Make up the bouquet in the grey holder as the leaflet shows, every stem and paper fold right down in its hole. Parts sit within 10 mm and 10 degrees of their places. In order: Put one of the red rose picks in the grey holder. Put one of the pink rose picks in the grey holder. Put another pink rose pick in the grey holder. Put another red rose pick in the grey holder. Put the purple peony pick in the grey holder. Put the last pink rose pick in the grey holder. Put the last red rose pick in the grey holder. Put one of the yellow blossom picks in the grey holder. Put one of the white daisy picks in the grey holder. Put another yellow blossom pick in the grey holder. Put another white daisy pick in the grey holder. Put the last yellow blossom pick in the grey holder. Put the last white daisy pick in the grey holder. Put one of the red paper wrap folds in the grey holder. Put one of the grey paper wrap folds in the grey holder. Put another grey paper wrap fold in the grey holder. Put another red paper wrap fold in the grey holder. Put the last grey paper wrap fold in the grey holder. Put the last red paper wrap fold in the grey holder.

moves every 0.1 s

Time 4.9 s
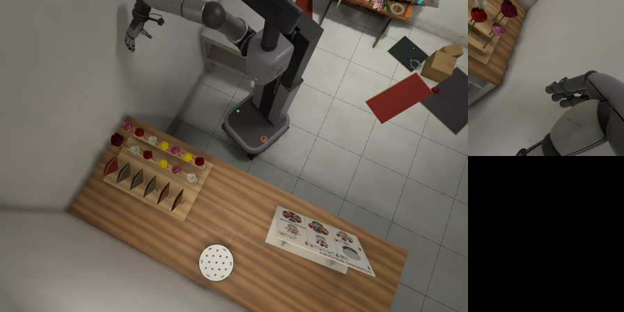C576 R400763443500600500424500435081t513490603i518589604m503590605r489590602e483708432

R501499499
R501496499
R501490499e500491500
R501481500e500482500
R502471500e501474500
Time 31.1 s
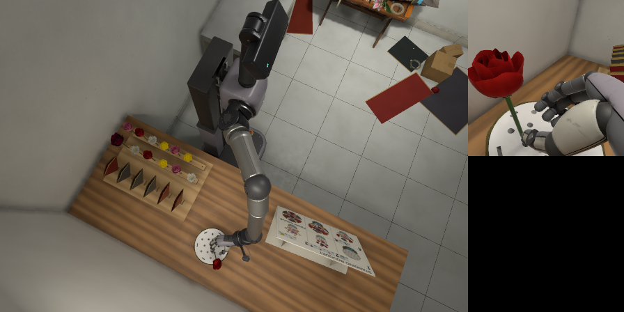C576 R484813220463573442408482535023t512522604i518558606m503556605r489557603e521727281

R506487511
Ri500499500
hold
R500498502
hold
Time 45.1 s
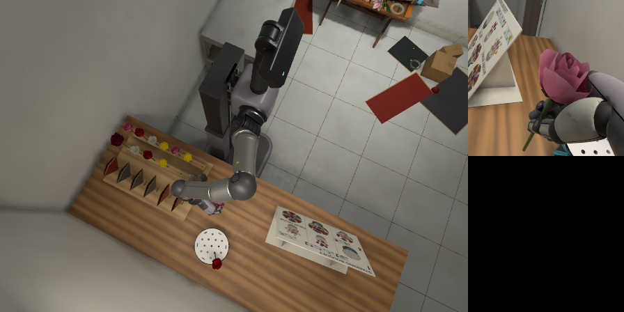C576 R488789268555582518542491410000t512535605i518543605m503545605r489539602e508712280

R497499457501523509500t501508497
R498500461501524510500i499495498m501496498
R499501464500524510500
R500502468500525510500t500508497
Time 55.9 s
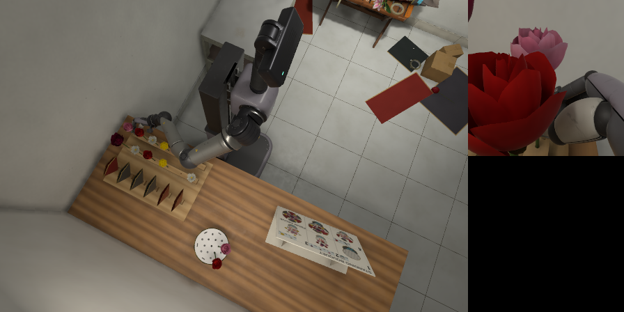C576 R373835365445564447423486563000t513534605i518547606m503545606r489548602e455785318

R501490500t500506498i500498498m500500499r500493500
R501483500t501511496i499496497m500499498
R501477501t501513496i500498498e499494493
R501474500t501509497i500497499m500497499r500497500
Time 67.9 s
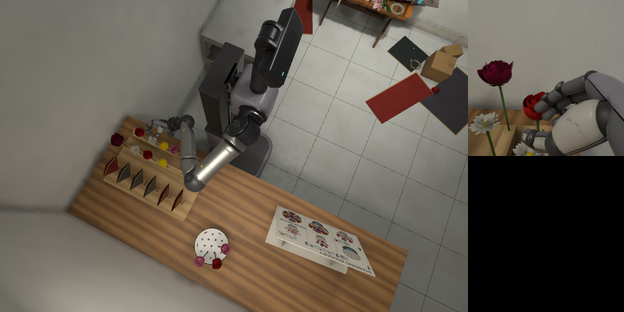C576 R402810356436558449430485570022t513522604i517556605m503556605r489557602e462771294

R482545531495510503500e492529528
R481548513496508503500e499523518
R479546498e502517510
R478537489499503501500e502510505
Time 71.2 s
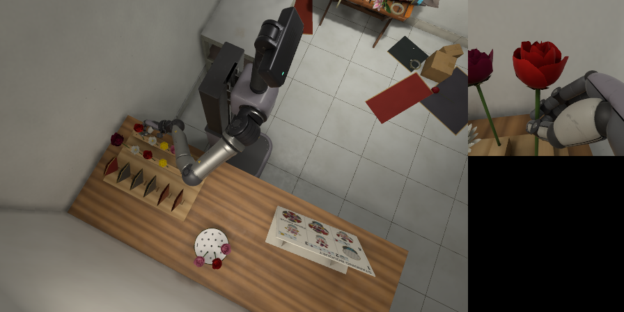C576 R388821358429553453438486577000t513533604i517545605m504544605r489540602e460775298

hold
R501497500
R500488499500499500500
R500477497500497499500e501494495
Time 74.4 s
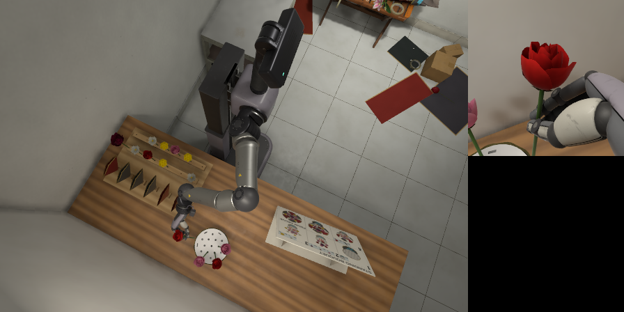C576 R453798234543553427411511456000t513533604i517544605m503544605r489539602e512729271

R530514463500494499500m501497499
R525515473500495500500
R518515483500497500500t500505498i500498499
R512515492
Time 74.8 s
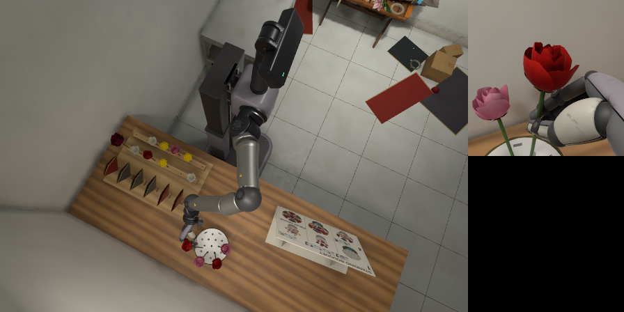C576 R460803226547553429413511451000t513533604i517544605m504544606r489539602e514728272

hold
R503506500
hold
hold
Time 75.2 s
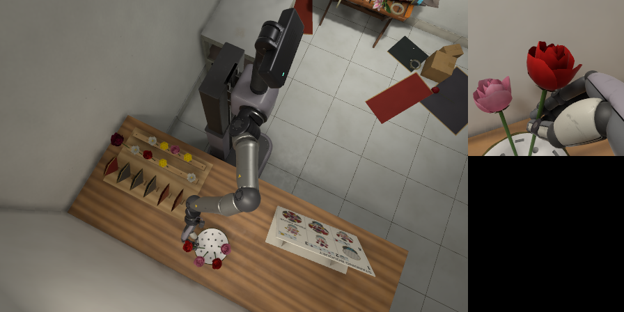C576 R461805225547553429413511451000t513533604i517545605m504544606r489539602e513729271

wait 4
R500499502
hold
hold
hold
R497502506
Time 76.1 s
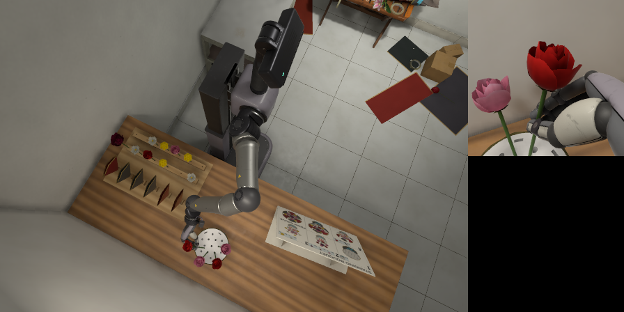C576 R461805226547553429413511451000t513533604i517545605m504544606r489539602e513729271

R495505511
R495505511
hold
R500504503
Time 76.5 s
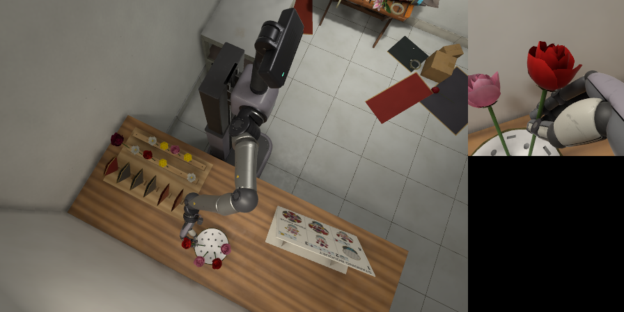C576 R459807228547553429413511451000t513533604i517545605m504544606r489539602e511731271

R503506501
R505509500
R506510499
R508511498
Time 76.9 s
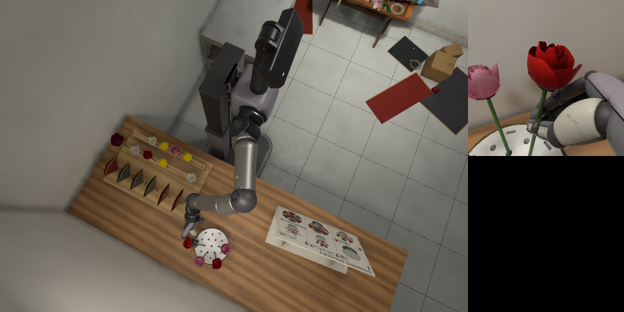C576 R461810228547553429413511451000t513533604i517545605m504544606r489539602e510732271

R510512496
R511513495
R512513495
R510510496
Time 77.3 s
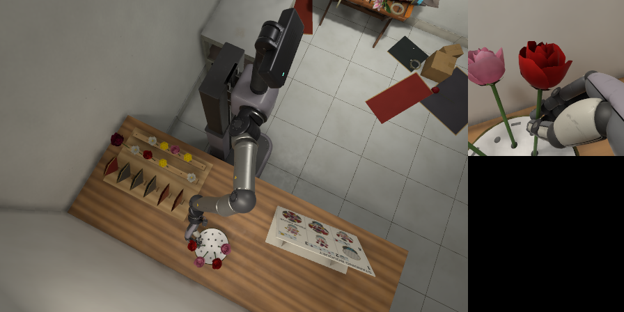C576 R464814226547553429413511451000t513533604i517545605m504544606r489539602e509733270

R507508497
Rm500496497
Rt500506498
Rm500496498
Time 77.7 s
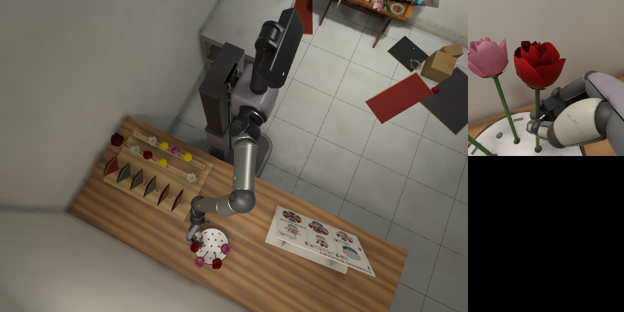C576 R465816226547553429413511451000t513533604i517544605m504543604r489539602e509733270

Rm500497499
hold
Ri500497499
Rt500505499i500498500m500497499
R501499501t500502500i500499500m500499500
Rt500499500i500501500m500501500r500501500
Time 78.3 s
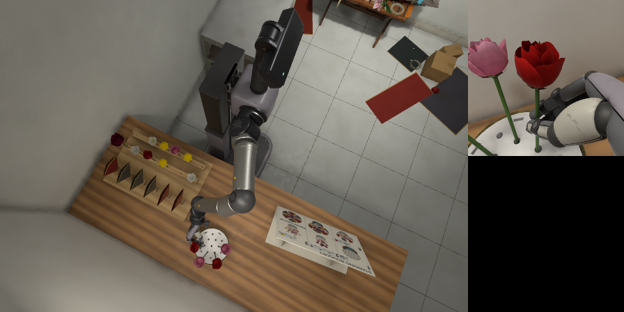C576 R465816226547553429413511451000t513533605i518545606m503544605r489539602e509733270

R501498502t500498500i500502500m500502500r500503500
R500498503t500497500i500504500m500504500r500504500
R498495506t500496500i500505500m500505500r500505500
R495492510t500491500i500509500m500511500r500513500
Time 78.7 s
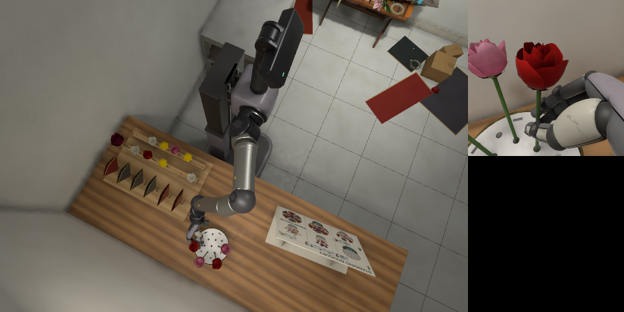C576 R464815227547553429413511451007t513529605i518549605m503548605r489543602e509733270

R490487517i500508500
R486482524i500506500r501508500
R482474529501501500500t499497500r500507500
R479469533501503500500r500504500
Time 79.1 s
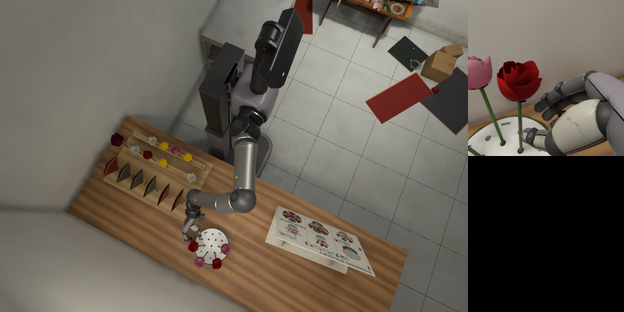C576 R460809234546553429413512452021t513523605i518556605m503556605r489555602e510732271

R476469540502505500500
R472472548503507500500
R468476555504509500500
R465478559504511501500
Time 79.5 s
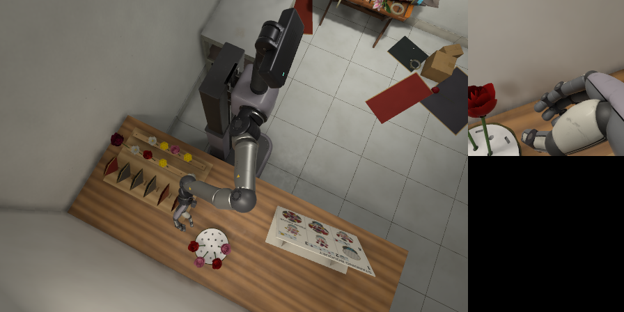C576 R450801248541556428410513459022t512522605i518556605m503557605r489557602e509731271

R464480561505513501500
R464481562506515502500
R464482563507518502500
R464483563507520503500
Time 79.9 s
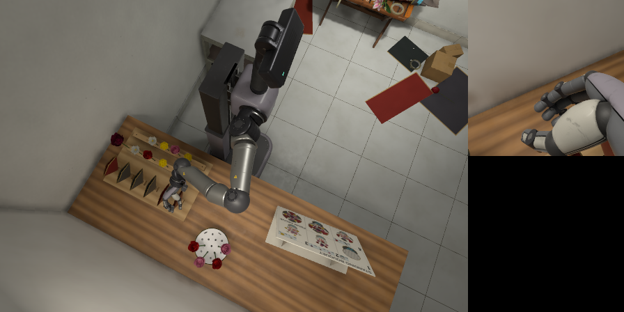C576 R438795268527562426404514476022t512522605i518556605m503557605r489557602e504735270

R464484563507522504500
R465486563507523506500
R465487563506523507500
R465489563505524509500
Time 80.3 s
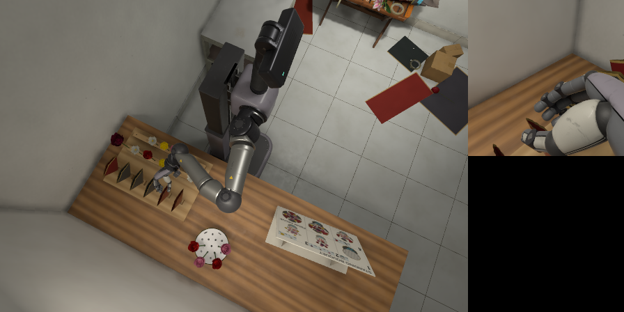C576 R425791287505568427400508501022t512522605i518556605m503557605r489557602e497739271

R464490564504523509500
R464492564503523510500
R464494564502521510500
R464496564501520510500
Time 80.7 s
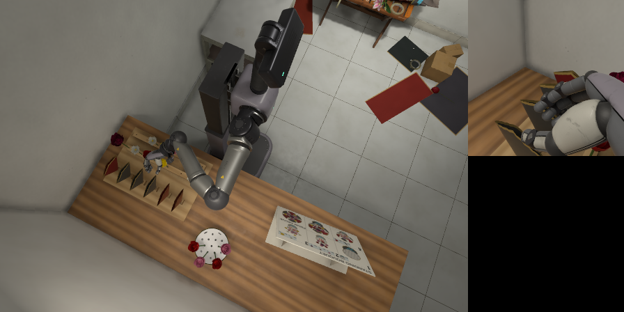C576 R413789307480569431403498525022t512522605i518556605m503557605r489557602e486745273

R463499564500518509500
R463502564499516509500
R463506563499514507500
R462510563499512506500
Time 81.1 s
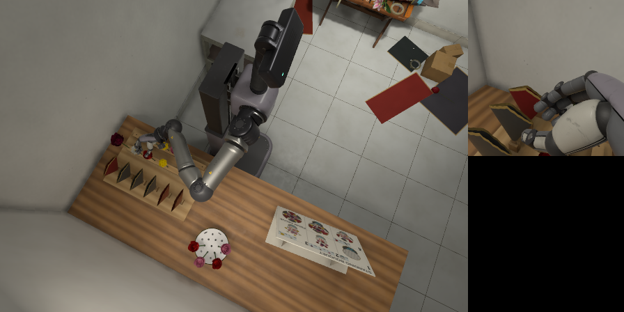C576 R400790327463566435409490541022t512522605i518556605m503557605r489557602e472754281

R462514562499510505500
R462518561499508505500
R462524558e465531550
R462531553
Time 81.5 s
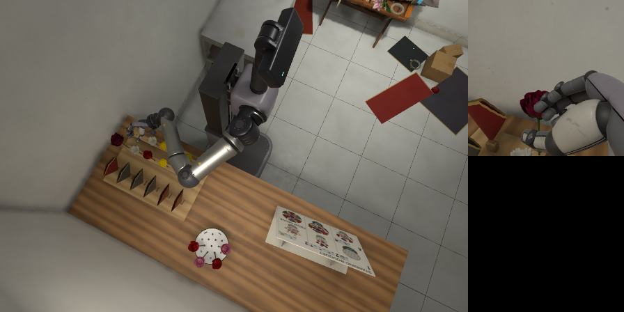C576 R387796346455564437413487548022t512522605i518556605m503557605r489557602e458763295

R462541545
R464548536
R469554521
R473556507e496524529
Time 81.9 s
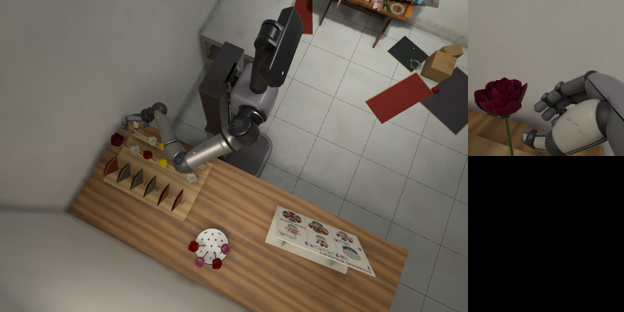C576 R375811357455564437414487548022t512522605i518556605m503557605r489557602e452772311

R477551491e502520515
R479543480
R481533475
R484526475
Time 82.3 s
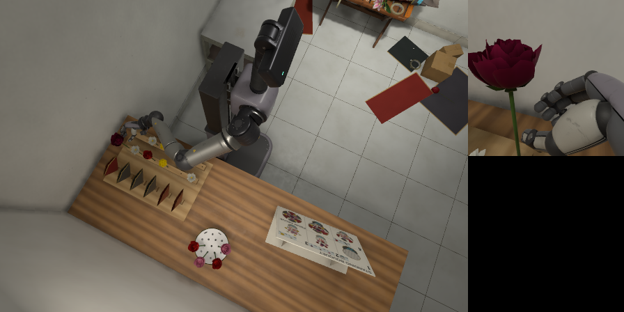C576 R368825352455564438414486549022t512522605i518556605m503557605r489557602e452777315

R487519480
R491514485
R495508491
hold
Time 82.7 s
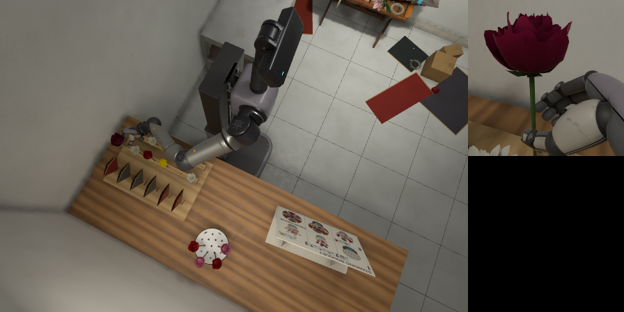C576 R365829347455564438414486549022t512522605i518556605m503557605r489557602e452778315

hold
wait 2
R501499500
Rt500505500i500496500m500496500r500496500
R501499499t500506500i500495500m500495500r500495500
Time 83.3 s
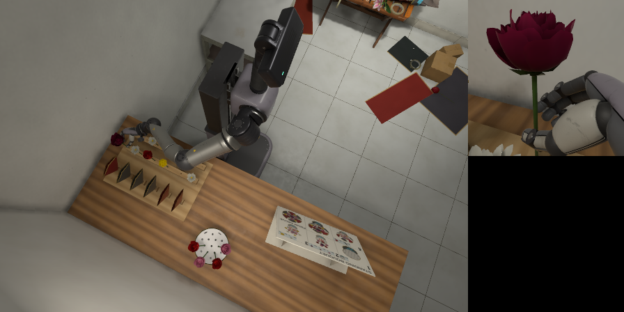C576 R365830347455564438414486549019t512524605i518555605m503555605r489555602e452778315

Ri500495500m500495500r500495500
Rt500505500i500495500m500495500r500495500
Rt500505500i500495500m500495500r500495500
Rt500505500i500495500m500495500r500495500
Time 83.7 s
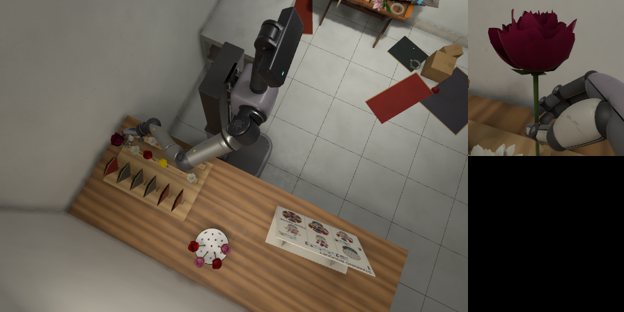C576 R365830347455564438414486549006t512530605i518549606m503549605r489549602e452778315

Rt500505500i500494500m500495500r500494500
Rt500505500i500494500m500495500r500494500
Ri500496500m500499500r500494500
R502495500t501506498i499497498m500500499
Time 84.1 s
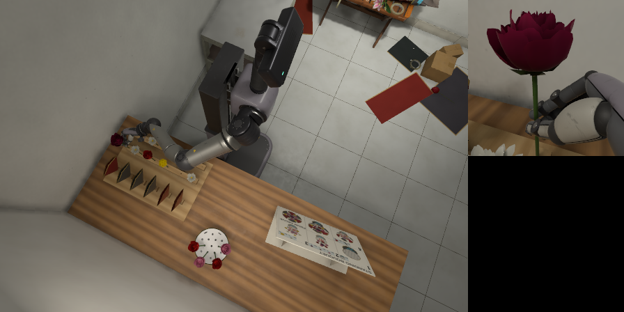C576 R365830347455564438414486549001t512532606i518546607m503545606r489542602e452778315

R502490500t501509496i499495497m500499498
R501483500
R501476500t501510497i500493498m500496499r500497500
R501463500e500488489
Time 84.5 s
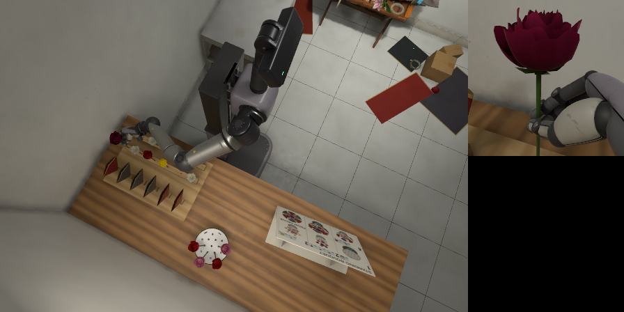C576 R365825346455564438414486549000t513534604i518545606m503545605r489540603e452776313

R501451500e500484486
R501442501t500510497i499493498e499480486
R501438500e498477487
R502436501m501496498e498478489
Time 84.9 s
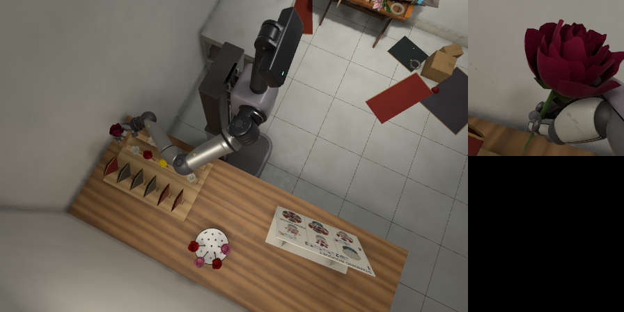C576 R364807346455564438414486549000t512535605i517543606m503545605r489538602e452770309

R502436501e499478490
R502436500e498479493
R501439500e499481494
R501451500
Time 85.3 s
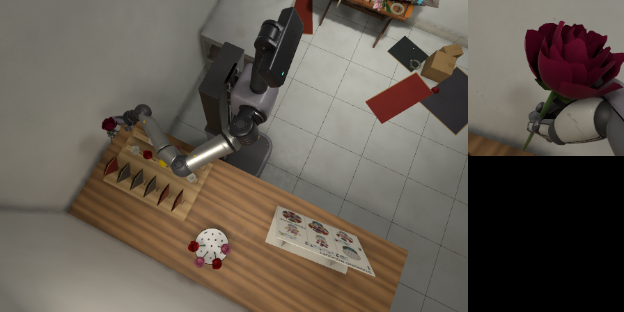C576 R365788346455564438414486549000t512534605i517543606m503545605r489538602e452764306

R501465501
R502480501
hold
hold
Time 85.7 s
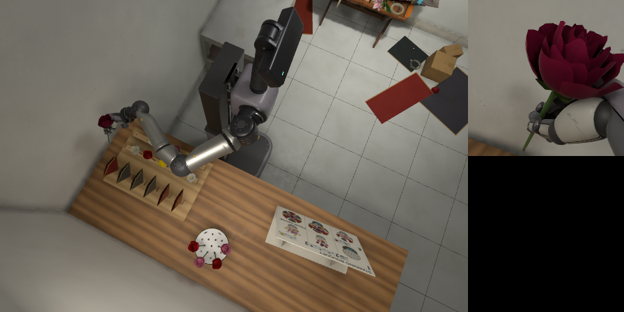C576 R365781346455564438414486549000t512535605i517543606m503545605r489538602e451761306

hold
hold
hold
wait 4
B503500500
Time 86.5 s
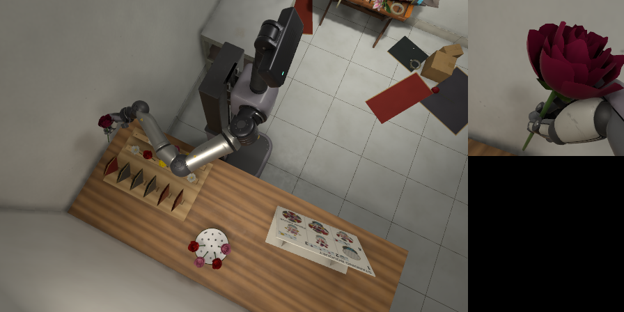C576 R365781346455564438414486549000t512535605i517543606m503545605r489538602e451761306

B512500500
R503498500 B525500500
B537500500
B548500499
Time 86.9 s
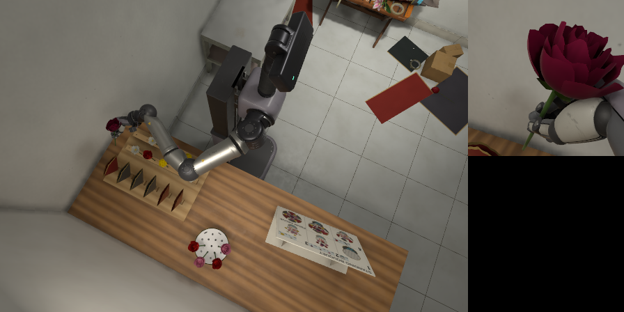C576 R375781341455564438414486549000t512535605i517543606m503545605r489538602e460761301

B556500499
B561500499
B563500500
B562500500
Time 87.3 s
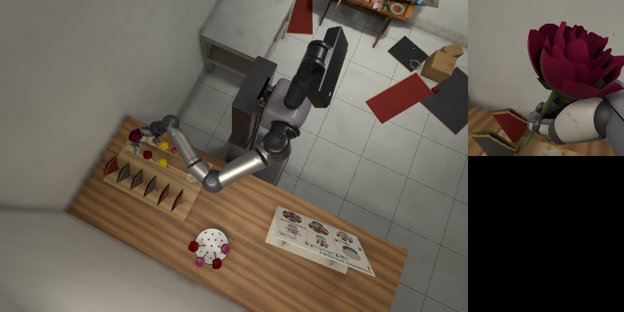C576 R399781330455564438414486549000t512535605i517543606m503545605r489538602e483761290

B559500499
B553500499
B544500500
B532500500
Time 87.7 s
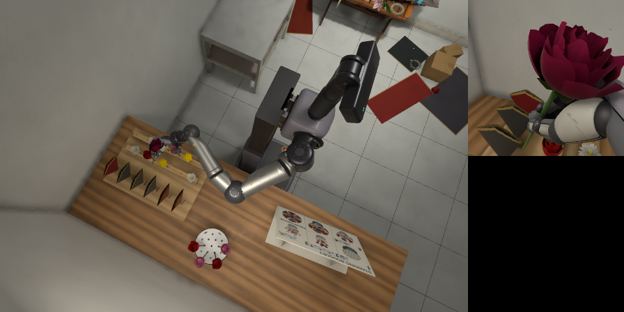C576 R419781320454564438414486549000t512535605i517543606m503545605r489538602e503761280

B520500500
Ri500496498m500495498
hold
hold
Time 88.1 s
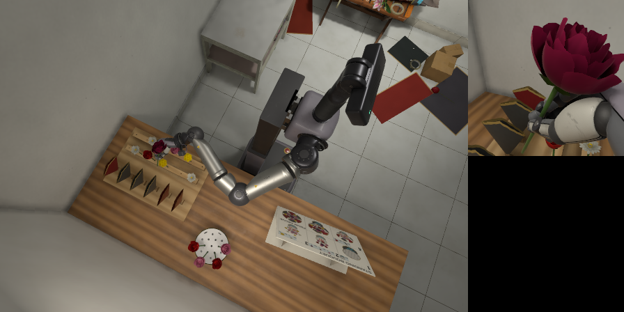C576 R421781319454564438414486549000t512535605i518543605m503544605r489538602e508761278

hold
hold
hold
hold
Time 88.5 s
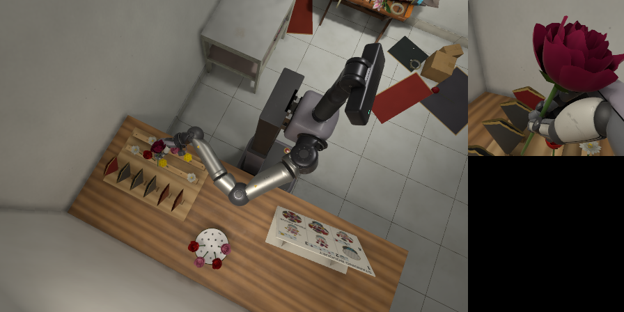C576 R421781319454564438414486549000t512535605i518543605m503544605r489538602e507761278

hold
R507499492
R513498481
R521499468
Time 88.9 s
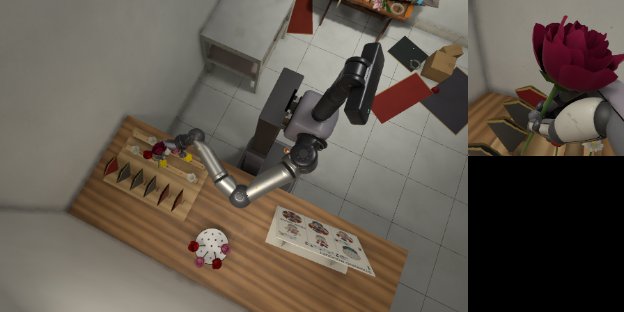C576 R423781316454564438414486549000t512535605i518543605m503544605r489538602e509760275

R526500459501499499500
R531502450501497498500
R534503443501496496500
R537504439502494494500
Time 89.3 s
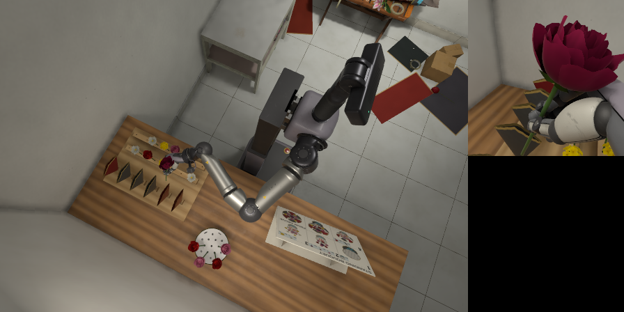C576 R432782300457565437412488547000t512535605i518543605m503544605r489538602e518757262

R538506438503492493500
R538508438504489492500
R537510438504486491500
R537511438505484491500
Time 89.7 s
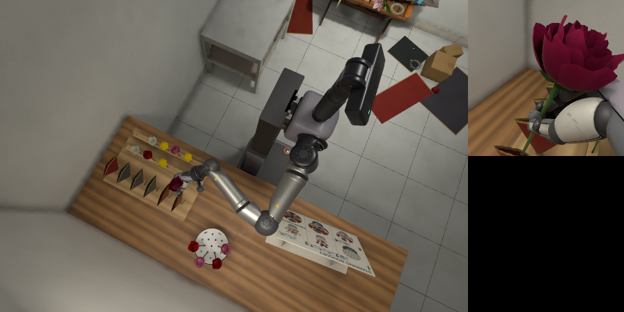C576 R444785280471571436407494536000t512535605i518543605m503544605r489538602e531751251

R537512438505482492500
R537513438506480494500i500497499e537483483
R537514438506479495500e535482486
R537514438507479497500
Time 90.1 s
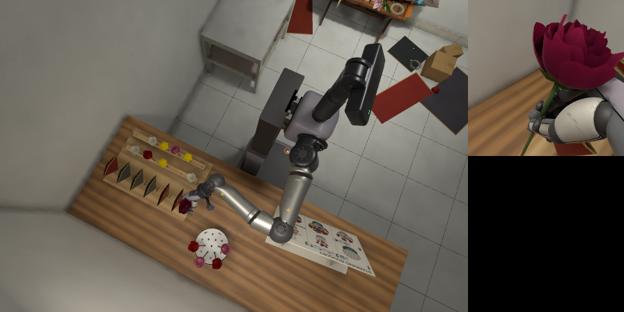C576 R456790260489577437401499515000t512535605i518543605m503544605r489538602e543746245

R537514438506480499500
R537513439506483500500
R536512441505486500500
R534510447504489500500
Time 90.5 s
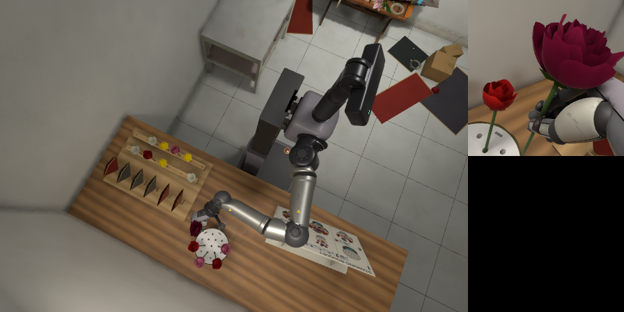C576 R468795241501581441400499497000t512535605i518543605m503544605r489538602e554740242

R530509453503492500500
R525510461502494501500
R520511469
R513513480
